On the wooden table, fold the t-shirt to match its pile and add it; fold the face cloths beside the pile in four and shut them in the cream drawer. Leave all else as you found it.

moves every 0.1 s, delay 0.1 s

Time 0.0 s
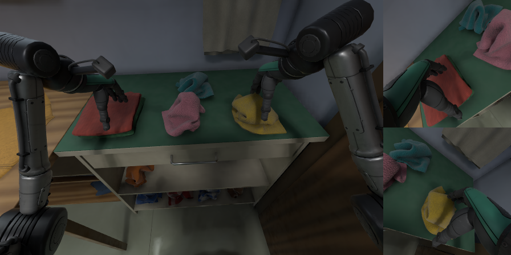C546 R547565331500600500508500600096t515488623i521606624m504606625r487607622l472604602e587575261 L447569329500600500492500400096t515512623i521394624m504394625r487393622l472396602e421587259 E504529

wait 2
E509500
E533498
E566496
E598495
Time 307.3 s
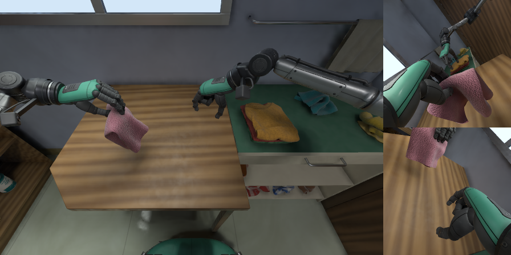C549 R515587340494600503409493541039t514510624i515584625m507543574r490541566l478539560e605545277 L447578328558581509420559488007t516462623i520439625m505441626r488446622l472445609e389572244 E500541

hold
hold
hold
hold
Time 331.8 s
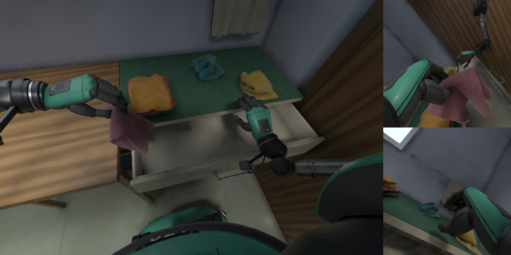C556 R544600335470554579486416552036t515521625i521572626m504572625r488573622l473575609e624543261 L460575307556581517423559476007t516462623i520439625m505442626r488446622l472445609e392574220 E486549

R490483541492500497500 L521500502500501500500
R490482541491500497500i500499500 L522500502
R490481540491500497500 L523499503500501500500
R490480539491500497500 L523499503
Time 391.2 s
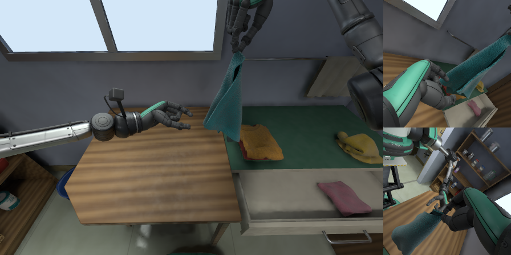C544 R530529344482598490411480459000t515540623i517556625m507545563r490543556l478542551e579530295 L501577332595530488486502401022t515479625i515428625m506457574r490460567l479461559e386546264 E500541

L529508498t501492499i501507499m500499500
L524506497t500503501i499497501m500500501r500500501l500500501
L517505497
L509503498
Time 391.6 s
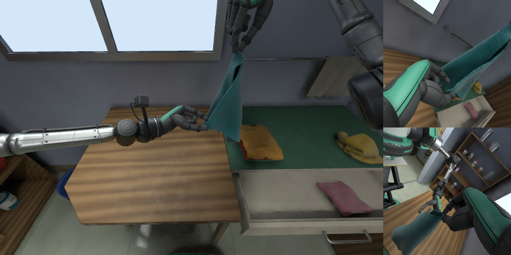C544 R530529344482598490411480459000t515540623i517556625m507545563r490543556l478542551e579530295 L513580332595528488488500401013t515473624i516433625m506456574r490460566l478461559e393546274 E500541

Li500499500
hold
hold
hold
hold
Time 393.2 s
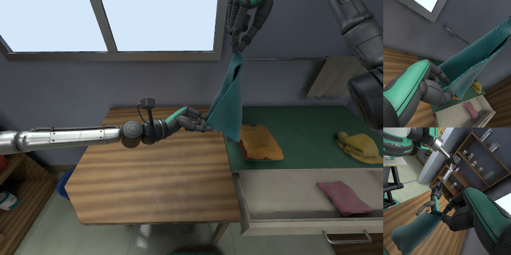C544 R530529344482598490411480459000t515540623i517556625m507545563r490543556l478542551e579530295 L515581331595528489488500401007t515469624i515438626m506456574r490460566l478461560e395545276 E500541

Lt500499500i500502500m500500501r500499500l501500500
Lt501492498i502508498m500500499r500500498l501500499
Lt502484494i503515494m500500497r500500497l500500498
Lt503472486i505527485
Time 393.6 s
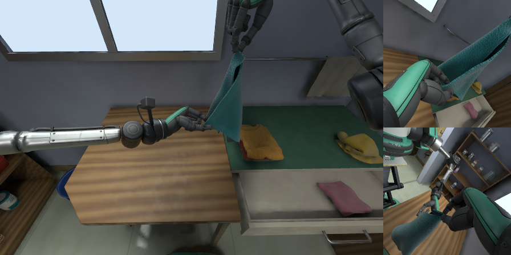C544 R530529344482598490411480459000t515540623i517556625m507545563r490543556l478542551e579530295 L515581331595528489488500401000t515464623i516444624m506457574r490459565l479461559e395545276 E500541

Lt503471486i505528485m500500497r500500497l501500497
Li505528484m500500497r500500497
Lm500500497l501499498
Lt504470485i506529484m500500497r500500497l500500498
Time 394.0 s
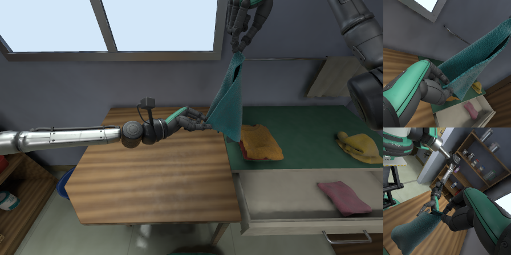C544 R530529344482598490411480459000t515540623i517556625m507545563r490543556l478542551e579530295 L515581331595528489488500401000t516461623i517447624m506456569r490460561l479461556e395545276 E500541

Lm500500497l500500498
Li506530483m500500497r500499497l500500498
Lt504468484m500500497l500499498
hold
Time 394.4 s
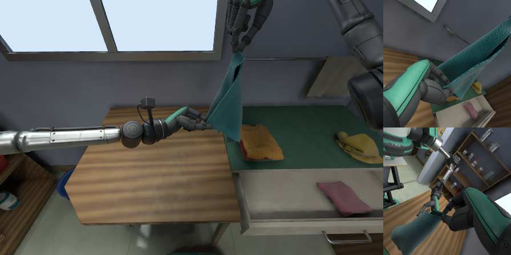C544 R530529344482598490411480459000t515540623i517556625m507545563r490543556l478542551e579530295 L515581331595528489488500401000t516462623i517447624m506456565r490459558l479460553e395545276 E500541

Li506530482m500499498r499499499l500499499
L500498499r499499499l500499499
L501495497500502501500i506531482
L502492494500504501500r500499499l500499499
L504490492501505502500
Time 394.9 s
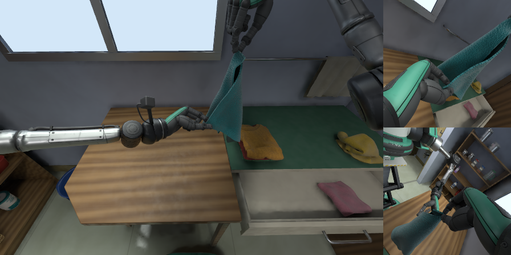C544 R530529344482598490411480459000t515540623i517556625m507545563r490543556l478542551e579530295 L515580331595528488487500401000t516462623i517447624m506455563r490458557l478459551e394544276 E500541

L504488491501506503500r500499499e501479504
L504485488502507504500t504467483e500473503
L504483486502508505500e500475501
L502484486502509505500e501478500
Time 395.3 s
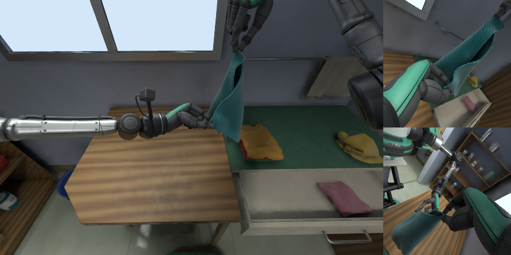C545 R530529344482598490411480459000t515540623i517556625m507545563r490543556l478542551e579530295 L517575326592532480478501402000t516462623i517447624m506455563r490457556l478458551e395536277 E500541

L501487487502508504500
L499491489502506504500
L499491491502505504500e495505495
L498493493503504504500e493518493
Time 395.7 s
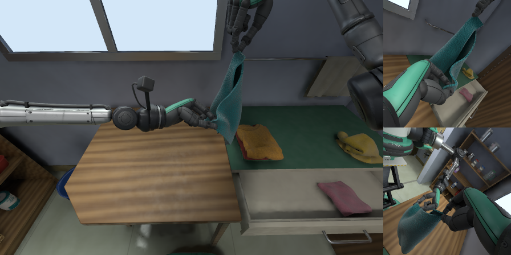C544 R530529344482598490411480459000t515540623i517556625m507545563r490543556l478542551e579530295 L517570321588539471468502405000t516462623i517448624m506455563r490457556l478458551e394530276 E500541

L497495495503503504500e493528492
L495495496502502504500e493530490
L493496497502501504500e494528490
L491496499503500504500e494524489
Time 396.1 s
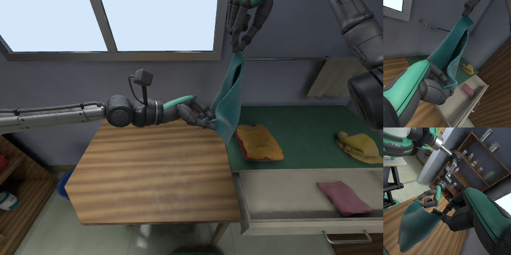C544 R530529344482598490411480459000t515540623i517556625m507545563r490543556l478542551e579530295 L515568318583546469463504407000t516462623i517448624m506455563r490457556l478458551e391539272 E500541

L487497502504498506500e494521488
L481495509505494507500e494515487
L477495514505490508500e493510487
L476494517504488507500e494506489
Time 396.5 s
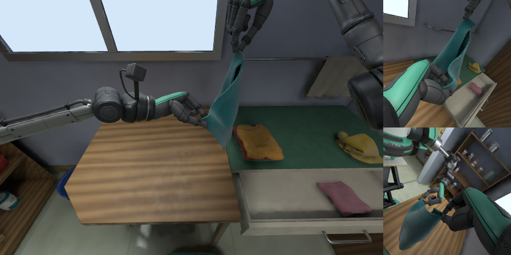C544 R530529344482598490411480459000t515540623i517556625m507545563r490543556l478542551e579530295 L509566320580554475467506406000t516462623i517448624m506455563r490457556l478458551e388548267 E500541

L477494518503487506500e495503491
L481494515502488505500e496501494
L486494512501491503500e497500496
L492496507501495502500e499501498
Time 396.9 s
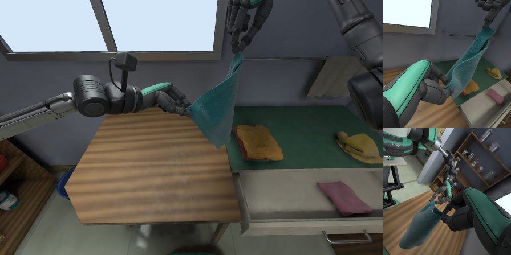C544 R530529344482598490411480459000t515540623i517556625m507545563r490543556l478542551e579530295 L499564328578563492484508402000t516462623i517447624m506455563r490457556l478458551e386549263 E500541

hold
L500499500
hold
hold
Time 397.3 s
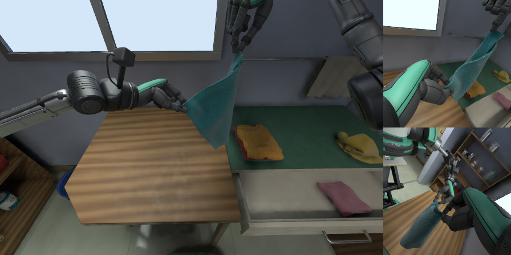C544 R530529344482598490411480459000t515540623i517556625m507545563r490543556l478542551e579530295 L497563330577564496488509401000t516462623i517447624m506455563r490457556l478458551e386550263 E500541

hold
hold
hold
hold
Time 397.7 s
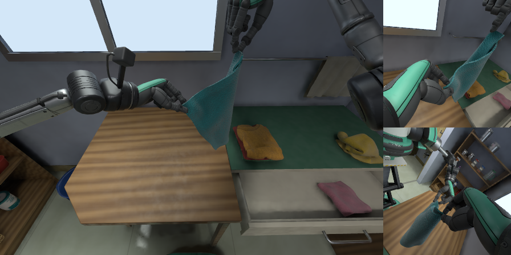C544 R530529344482598490411480459000t515540623i517556625m507545563r490543556l478542551e579530295 L497563330577564496488509401000t516462623i517447624m506455563r490457556l478458551e386550263 E500541

R499502499499503501500 L497500499500499501500
R498505498498507501500e512509496 L494501499500499502500
R498507496496510501500e519509493 L492501499501499504500
R498509496495512502500 L491500498501499505500
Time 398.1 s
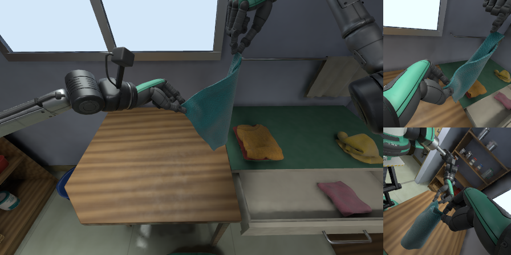C544 R529530344481598490409478464000t515540623i517556625m507545563r490543556l478542551e581532295 L496563330576565497489509401000t516462623i517447624m506455563r490457556l478458551e385549262 E500541

R498510496495513503500 L490500498501499505500t504467483
R497510496495513503500 L490501499501499504500
R496509496495513503500 L490501499501499504500
R496509496496513502500 L490501499501499505500i507531481
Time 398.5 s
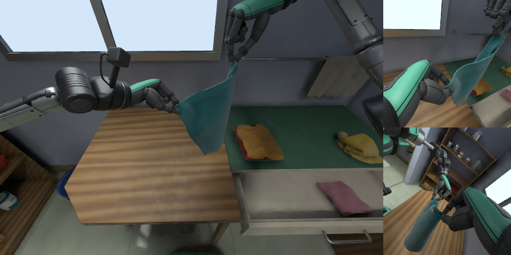C544 R528534342476596487405474483000t515541623i517556625m507545563r490543556l478542551e589538291 L491564329571570499490510401000t516462623i517447624m506455563r490457556l478458551e383547260 E500541

R497510496496513502500 L490501499501499505500
R497510496495513503500i506468482 L490501498501499505500
R497510495495513503500 L490501498501499505500
R497510496495512502500 L490501499502499505500
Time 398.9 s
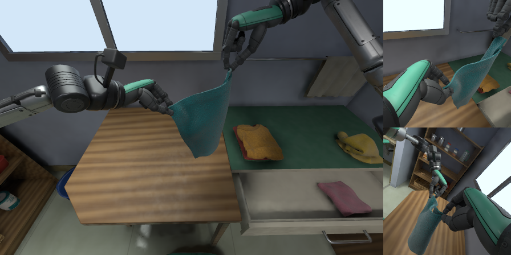C544 R526539340470594486405470504000t515541623i517556625m507545563r490543556l478542551e596545287 L487565329566575501490510401000t516462623i517447624m506455563r490457556l478458551e382546257 E500541

R497510496495512502500 L490501499501499505500
R496510496496513503500 L490501499501499504500
R496510495496513503500 L491500499501500504500
R496510495495513502500 L491500499501499505500
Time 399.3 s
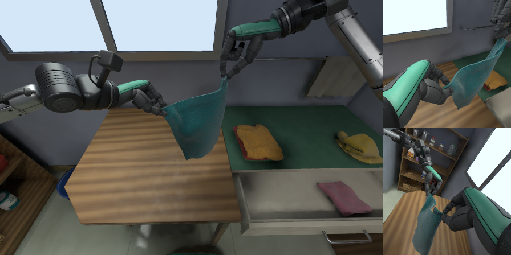C544 R524543338464592486408468524000t514541623i517555625m507545563r490543556l478542551e602550281 L482566329561579504491512401000t516462623i517447624m506455563r490457556l478458551e380544255 E500541

R496510496495513502500 L491501499501499505500
R496510496495513502500 L490501499501499505500
R496510495495513502500 L490501499501499505500
R496510495496513503500 L490500498501499504500
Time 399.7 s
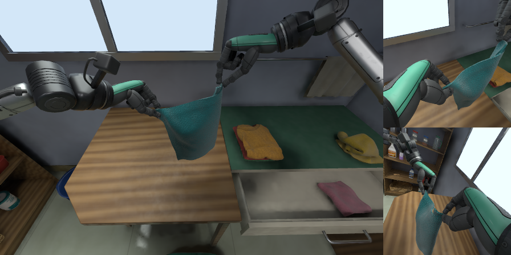C544 R522548337458590487416467544000t514541623i517555625m507545563r490543556l478542551e607553276 L478566328555583506491512401000t516462623i517447624m506455563r490457556l478458551e379543253 E500541

R497511495496513503500 L491500498501499504500
R497511495495513502500 L491500499501499505500
R496510495495513502500 L491501499501499505500
R495510495496512502500 L491501499501499505500
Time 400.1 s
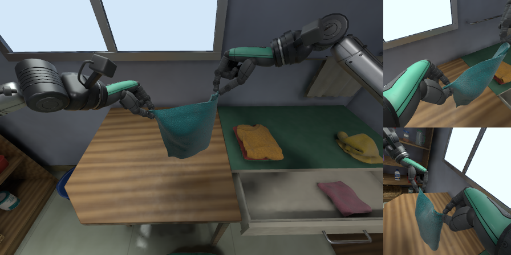C544 R521552335453587489428468561000t514541623i517555625m507545563r490543556l478542551e612554270 L474567328549587508492513401000t516462623i517447624m506455563r490457556l478458551e378542251 E500541

R496511495496512502500 L491501499501499505500
R496510495495513502500 L491500499501499505500
R496510495495513502500 L491500499501499504500
R496511495496513502500 L491500499501499504500
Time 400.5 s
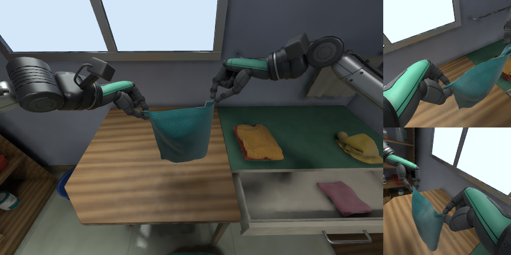C544 R518557333448585493442471576000t514541623i517555625m507545563r490543556l478542551e615554265 L470567328542590510493514401000t516462623i517447624m506455563r490457556l478458551e378541249 E500541

R495511495496513502500 L491501499501499505500
R495511495495513502500 L491500499502499505500
R495511495495513502500 L491500499501499505500
R496511495495513502500 L491500499501499505500
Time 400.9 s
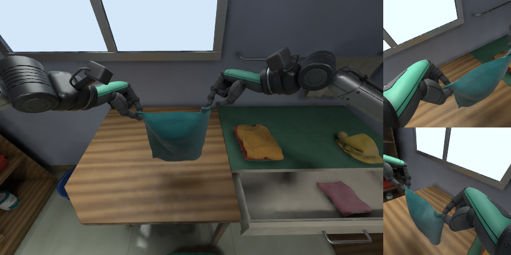C544 R516562331445583498459475588000t514541623i517555625m507545563r490543556l478542551e618554262 L465568327536592513493516402000t516462623i517447624m506455563r490457556l478458551e377540247 E500541

R495512495495513502500 L491500500501499504500
R495511495495513502500 L492500500501499504500
R496508496496510502500 L493500499501499504500
R497506497498507501500 L495500499501499503500
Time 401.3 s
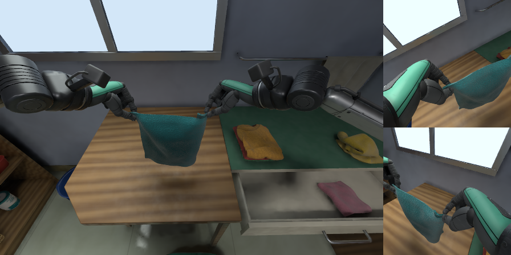C544 R514566329442582502475480595000t514541623i517555625m507545563r490543556l478542551e617556261 L462568327531594514494517402000t516462623i517447624m506455563r490457556l478458551e376539246 E500541

R498503498499504500500
hold
R500500500
hold
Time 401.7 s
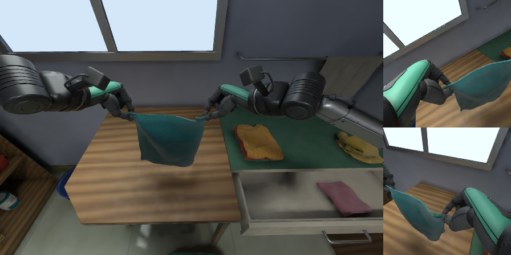C544 R513568328441581505484482597000t513541623i517555625m507545563r490543556l478542551e617558261 L460568327527595515494518402000t516462623i517447624m506455563r490457556l478458551e376539245 E500541

hold
hold
hold
hold
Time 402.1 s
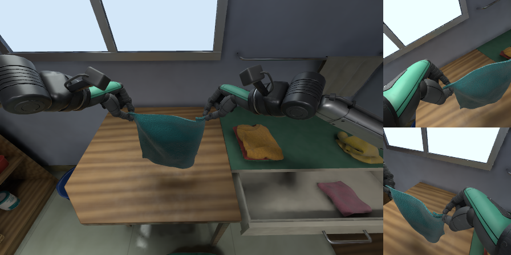C544 R513568328441581505484483597000t513541623i517555625m507545563r490543556l478542551e617558261 L460568327527595515494518402000t516462623i517447624m506455563r490457556l478458551e376539245 E500541

hold
hold
hold
hold
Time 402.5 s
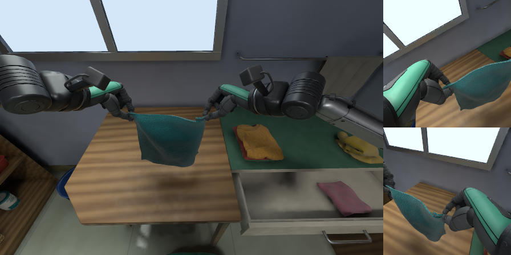C544 R513568328441581505484482597000t513541623i517555625m507545563r490543556l478542551e617558261 L460568327527595515494518402000t516462623i517447624m506455563r490457556l478458551e376539245 E500541

hold
hold
hold
hold
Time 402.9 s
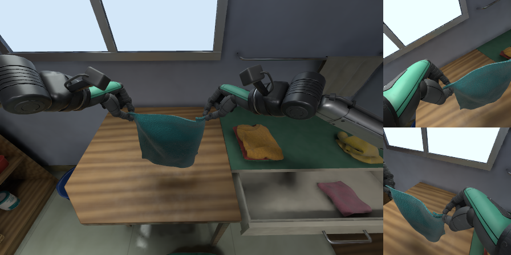C544 R513568328441581505484482597000t513541623i517555625m507545563r490543556l478542551e617558261 L460568327527595515494518402000t516462623i517447624m506455563r490457556l478458551e376539245 E500541

hold
hold
hold
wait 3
R500500500500501500500 L500500500
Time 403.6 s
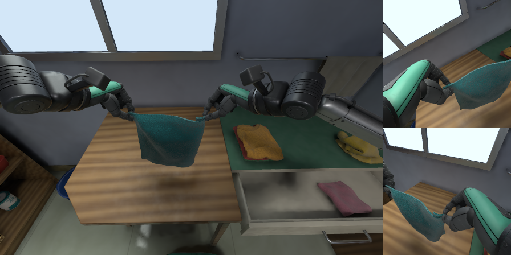C544 R513568328441581505484483597000t513541623i517555625m507545563r490543556l478542551e617558261 L460568327527595515494518402000t516462623i517447624m506455563r490457556l478458551e376539245 E500541

R502502500500503500500 L500502500
R503505499500506500500 L501505500500500501500
R504507499500510499500 L503507500500500502500
R504509498500512499500 L504509500500500502500
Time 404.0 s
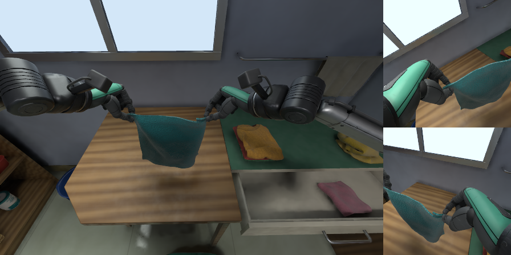C544 R514569329442581508489483598000t513541623i517555625m507545563r490543556l478542551e617558260 L460569327527595515494517402000t516462623i517447624m506455563r490457556l478458551e376539246 E500541

R504509499500512499500 L503509500500500502500
R504510499499512499500 L503509500
R505509499500513499500 L503509500500500502500
R505509499500513499500e496506503 L503510499
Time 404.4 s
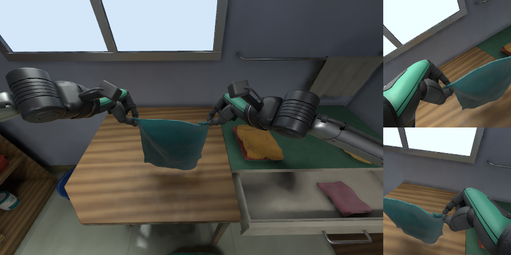C544 R516574328446582519509483598000t513541623i517555625m507545563r490543556l478542551e616561260 L461574327524596515493517402000t516462623i517447624m506455563r490457556l478458551e377541248 E500541

R504507499500510499500 L503508500
R502505499500507499500 L502505500501499501500
R501502500500504499500
L500500500500500501500
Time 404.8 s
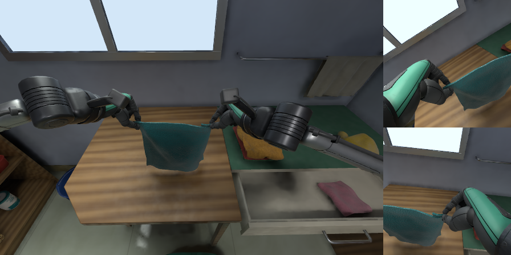C545 R518576328449582526521483596000t513541623i517555625m507545563r490543556l478542551e614564261 L462576327522596515494517402000t516462623i517447624m506455563r490457556l478458551e378542249 E500541

L500500500
hold
hold
hold
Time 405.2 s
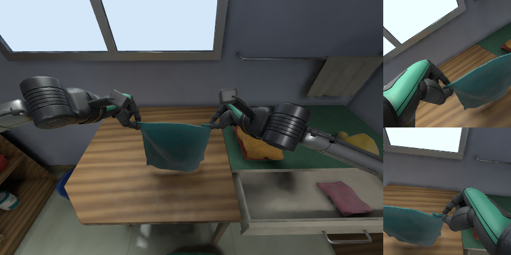C545 R518576328450582526522483596000t513541623i517555625m507545563r490543556l478542551e614564261 L462577327521596515493517402000t516462623i517447624m506455563r490457556l478458551e378542250 E500541

R500500499
R500501499
hold
hold
hold
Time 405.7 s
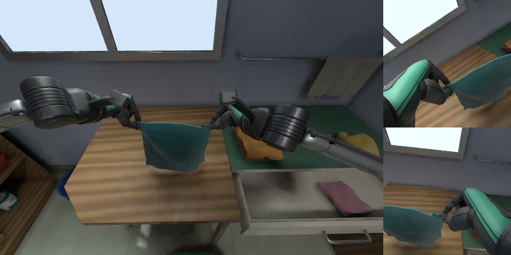C545 R518577328450582526522483596000t513541623i517555625m507545563r490543556l478542551e614564261 L462577327521596515493517402000t516462623i517447624m506455563r490457556l478458551e378542250 E500541

hold
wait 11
R499505501 L499505500e500498499
R499511502499500499500 L498511501499500500500e499499498
R499515504498500499500 L496515504e500501499
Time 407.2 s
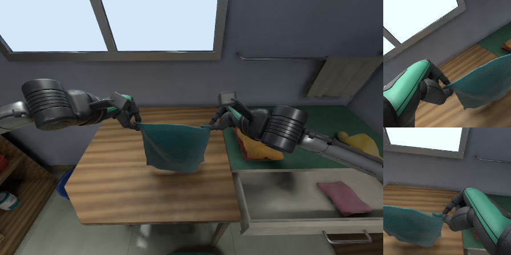C544 R518579329450583526522483596000t513541623i517555625m507545563r490543556l478542551e614564261 L462578328521597515493517402000t516462623i517447624m506455563r490457556l478458551e378542249 E500541

R498517507498500499500 L495518506498500499500
R496517511498500499500 L495517510
R495515514498499499500 L494515513498500500500
R495514515498499499500 L494514516
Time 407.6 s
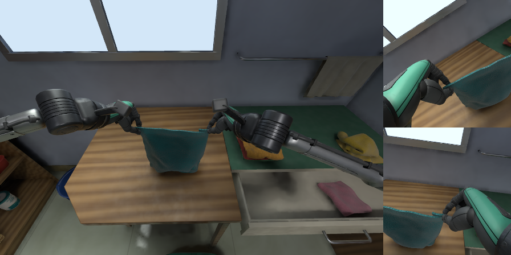C544 R516586332451584523521486597000t513541623i517555625m507545563r490543556l478542551e612567262 L460586331522597513493515401000t516462623i517447624m506455563r490457556l478458551e378543249 E500541

R495513516498499499500 L495514517498500500500
R496513517498499500500 L496514516
R496513516498499500500 L497513516499500500500
R496513516498499499500 L496513516498499500500
